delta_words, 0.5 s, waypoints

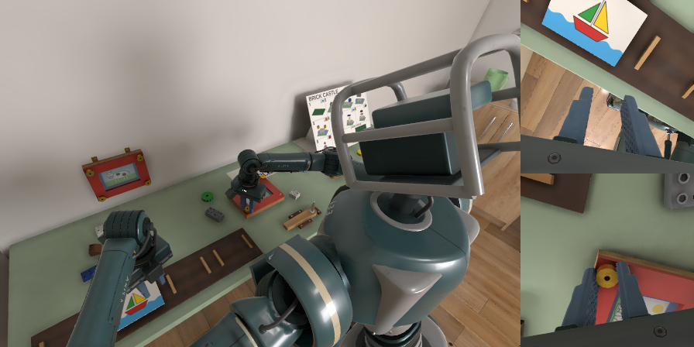R -12 686 635, 0 100 0, -90 0 43, 21. L -222 594 298, 1 100 -1, 59 1 80, 31. Base. Camera 726, 3 64 77, 100 -5 0

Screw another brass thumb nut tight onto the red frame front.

R down 4 cw 9 close 11 L right 0 B500500500
